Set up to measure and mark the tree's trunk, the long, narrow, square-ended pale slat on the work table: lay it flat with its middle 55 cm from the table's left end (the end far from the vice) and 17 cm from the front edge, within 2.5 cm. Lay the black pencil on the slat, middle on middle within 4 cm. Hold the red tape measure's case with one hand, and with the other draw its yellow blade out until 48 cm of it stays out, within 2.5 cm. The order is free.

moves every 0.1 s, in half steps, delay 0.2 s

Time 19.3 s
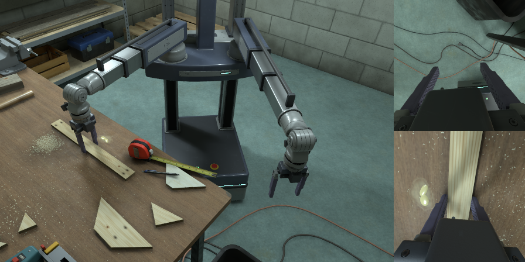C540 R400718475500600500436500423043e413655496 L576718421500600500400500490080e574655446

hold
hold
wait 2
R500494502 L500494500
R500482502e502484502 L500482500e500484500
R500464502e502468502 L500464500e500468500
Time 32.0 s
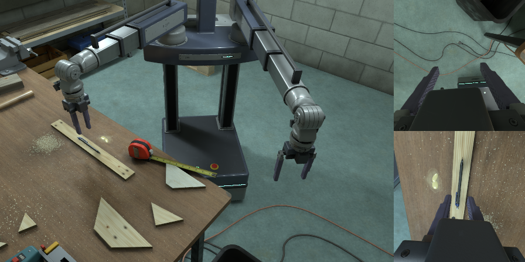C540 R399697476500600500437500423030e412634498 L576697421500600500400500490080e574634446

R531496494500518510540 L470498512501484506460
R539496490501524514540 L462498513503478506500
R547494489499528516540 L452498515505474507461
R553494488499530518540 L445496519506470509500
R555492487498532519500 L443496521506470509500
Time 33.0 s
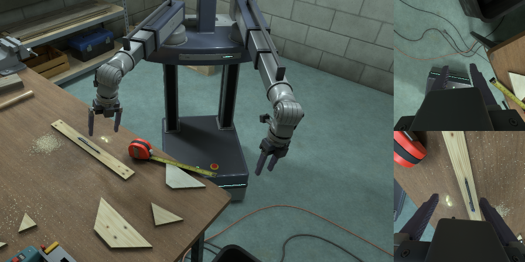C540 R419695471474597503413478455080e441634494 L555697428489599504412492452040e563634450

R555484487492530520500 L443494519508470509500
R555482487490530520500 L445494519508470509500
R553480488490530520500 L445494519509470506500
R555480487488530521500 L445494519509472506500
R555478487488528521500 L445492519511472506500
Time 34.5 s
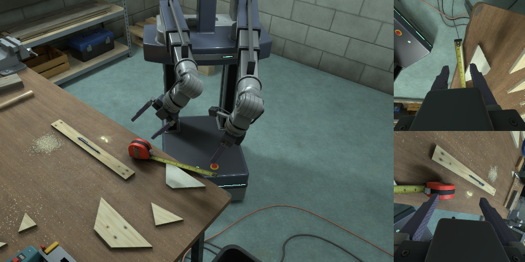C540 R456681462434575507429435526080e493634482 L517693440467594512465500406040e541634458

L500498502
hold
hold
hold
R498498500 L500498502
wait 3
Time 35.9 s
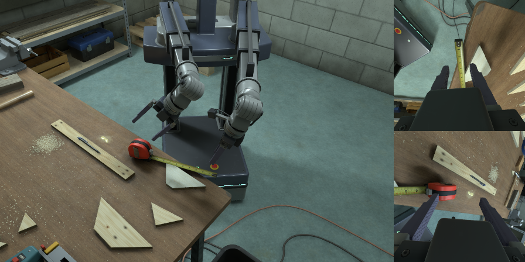C540 R456685462434575507429435526080e493640482 L517697441467594513465500406040e540640458

R500558500e494548499 L500558500e496548503
R500554500e498546498 L500556500e498546502
R500552502e500548500 L500556502501500504500e500548502
R500546502e502546500 L500550502e502546502
R502536502e508544498 L502540502e508544498
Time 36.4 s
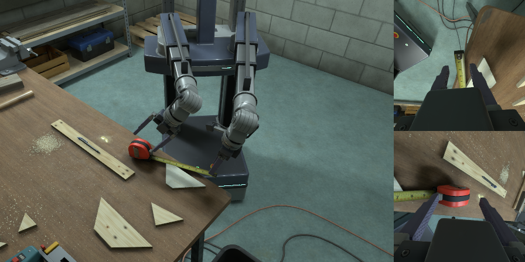C540 R456699462436576507428436526080e492652482 L517710441469594512465500406040e539652458

R502520500 L502522500
hold
hold
hold
hold
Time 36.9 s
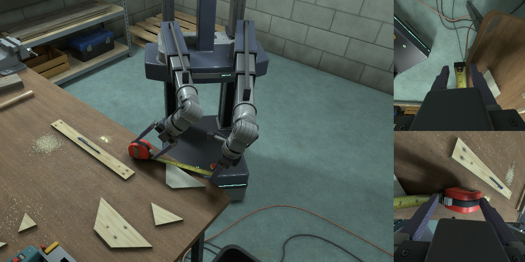C540 R456705462434575507429435526080e493658482 L517717441467594512465500406040e540658458

R489500506500502500500 L500500498500502500500
R481500510 L500500498500502500474
R483500509
L500498500
hold
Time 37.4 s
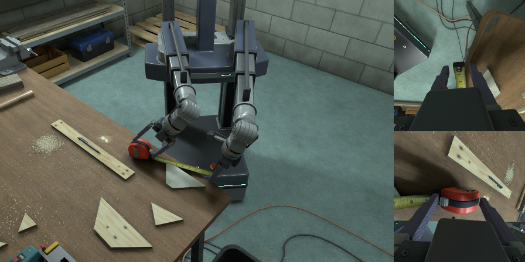C540 R454705463435575508429435527080e491658482 L517717440467594513464500407040e540658457

hold
hold
hold
hold
hold
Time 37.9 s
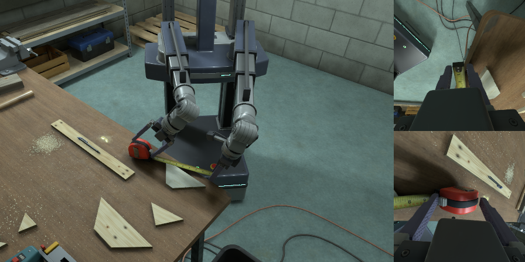C540 R453706463435575508429435527080e491658483 L517717440467594513464500407024e540658457

hold
hold
L500498500500500500490
hold
hold
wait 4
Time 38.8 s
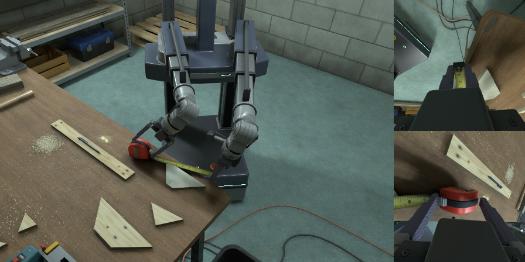C540 R453706463435575508429435527080e491658483 L517717440467594513464500407020e540658457

R500498500500500500487
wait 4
L504498501
R498498502500502500490
R500498502500502500490
R500500500500500498490
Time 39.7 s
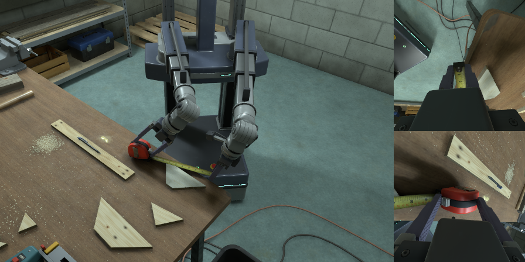C540 R454705463434575508429435527068e492658482 L516717440467594513465500406020e540658457

R502500500500500500490
hold
hold
hold
R498502500498500498493 L515498491498502498500
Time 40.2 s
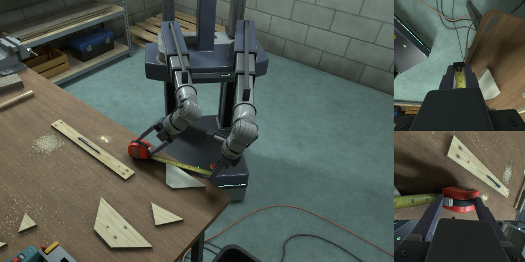C540 R455705462433574509430434527058e492658482 L517717440467594513465500406020e540658457

R498502500498502498500 L529498482
R498502500500504498500 L545500471498504498500
R498502500500504498500 L558500464500506498500
R500502500500506498500 L569500456500506498500
R500502500500506498500 L576500451500506498500
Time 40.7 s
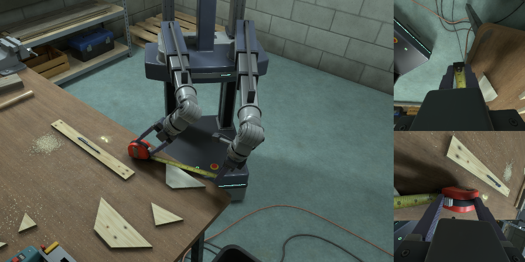C540 R455705462434574510430434528058e492658481 L522717437467594513463500407020e544658454

R500502502498506498500 L577500446498506498500
R498502502498506498500 L579500444498506498500
R498502502500506498500 L577498443500506498500
R498502502500506498500 L576498441500506498500
R500502502500506498500 L572498441500506498500
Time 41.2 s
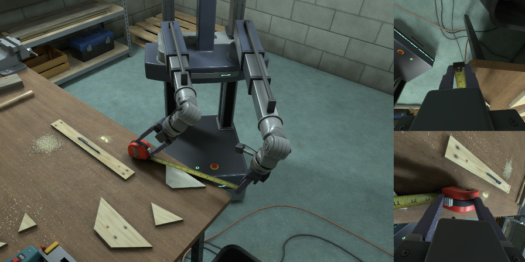C540 R454705462434574514432434532058e492658478 L542717422468594515458500409020e561658438

R500502502500504498500 L572498441500506498500
L572498450
L570498460
R499502504 L556498473
R499502504500500498500 L543498480
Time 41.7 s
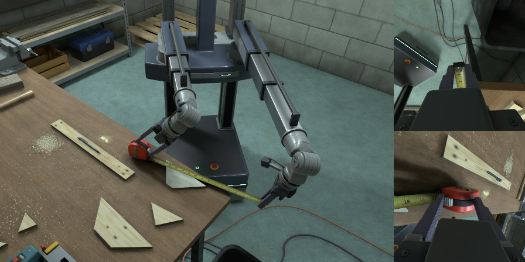C540 R454705462435574516434434534058e492658477 L558717410469594517454500411020e576658424

L524498487
hold
L506498499
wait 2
R500504502497500496510
R502506502495498495503
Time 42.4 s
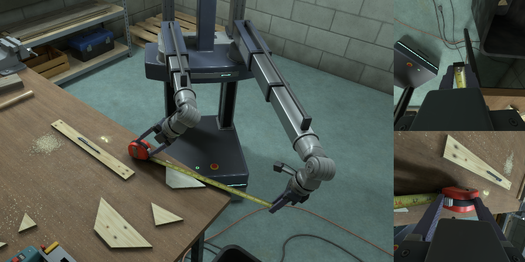C540 R454705462435574516434434535058e492658477 L564717407469594516454500411020e580658422

R504506501487490496500
R504504501477482498500
R503498504472480501500
R502500502469480500492
R500500500469480496497
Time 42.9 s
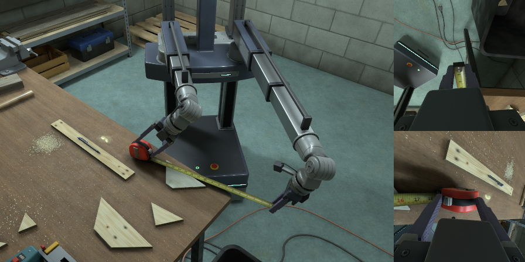C540 R455704462433574500431437536063e493658486 L564717407469594516454500411020e580658422

R500500502466482492495
R500498502465484488494
R500498502465486486500
R498498502466488484500
R497496505468490482483
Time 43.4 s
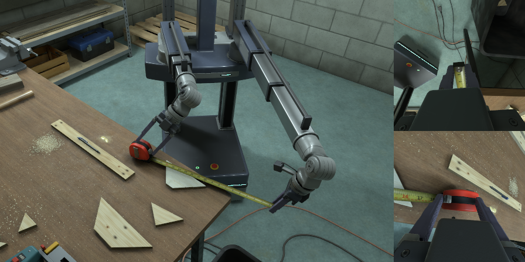C540 R456703461436572473424448539062e492658501 L564717407469594516454500411020e580658422

R495496505468492480500
R489498508472496479487
R487502507482498483500
R490504500494500491500
R495506497508502500500
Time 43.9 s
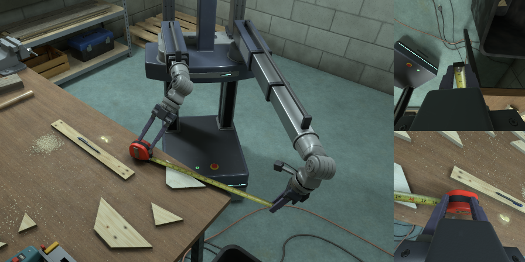C540 R455700463448568448416469544041e484658520 L564717407469594516454500411020e580658422

R493508497518504509500
R491510498523506512500
R491510498525508512503
R491510496524510510500
R489510496522510508500
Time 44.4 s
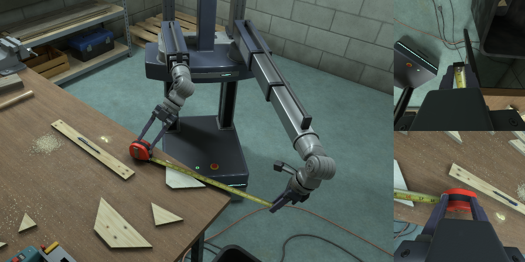C540 R456701463442569457419458541041e488658514 L564717407469594516454500411020e580658422

R491504494509504502500
R491500496495500497500 L502500500
R491500496491498496500
hold
hold
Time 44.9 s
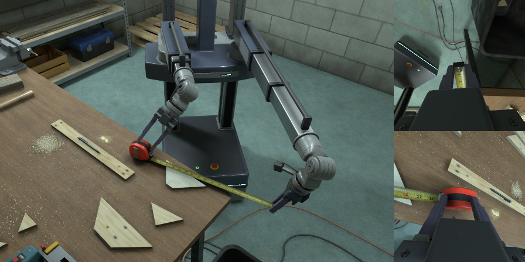C540 R456702463439570463422453541046e490658510 L564717407469594516454500411020e580658422

L502500500500500500519
hold
hold
hold
hold
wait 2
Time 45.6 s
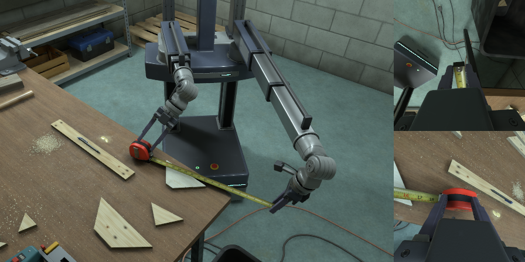C540 R456702463439570462421454541046e489658511 L565717407469594516454500411032e581658422

hold
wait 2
R491498498 L498496498
R491486498e493486497 L498484498e498486498
R491468498e493468497 L498468500e498468500
R496450499e498456500 L500448502e502456500
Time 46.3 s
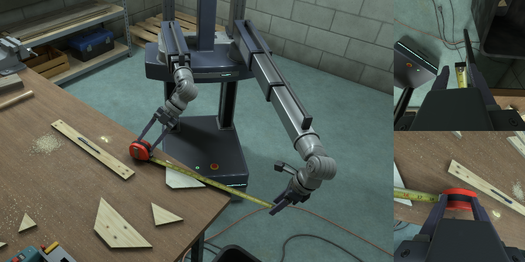C540 R455702463439570462421454541045e489658511 L564717407469594516454500411039e581658422

R500438502e503452504 L500436502e506452497
R500438502e505452503 L500436500e505452495
R500440502e503452504 L500440500e502452498
R500442500e502452500 L500440502e500452500
R500444500e500452500 L500440502e500452500
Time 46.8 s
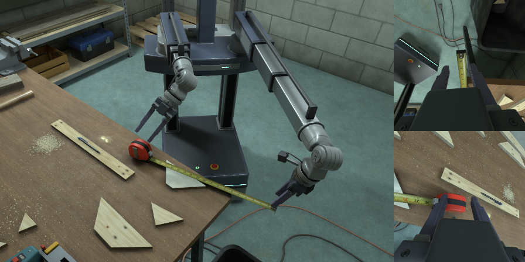C540 R454690463439569462422453542044e489648511 L564705407467593517454500411039e581648421

R500446500e500452500 L500442502e498452500
R500454502e496452499 L500450500e494452503
R500468502e496464499 L498464500e493464503
hold
L500498502
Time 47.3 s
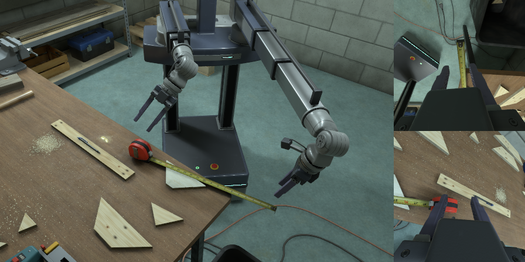C540 R455677462439570462421454541044e488633511 L564692407469594516454500411039e581633422

hold
hold
hold
hold
hold
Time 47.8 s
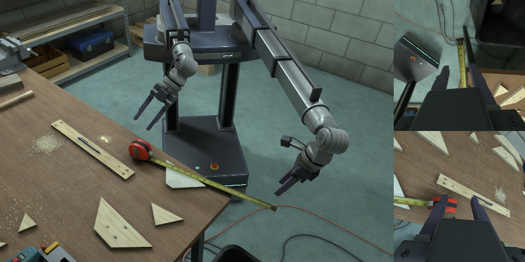C540 R455677462440570462421454541044e488633511 L564692407469594516454500411039e581633422

hold
hold
hold
hold
hold
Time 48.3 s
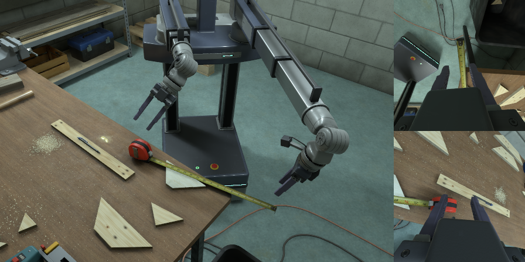C540 R455677462440570462421454541044e488633511 L564692407469594516454500411039e581633422

done
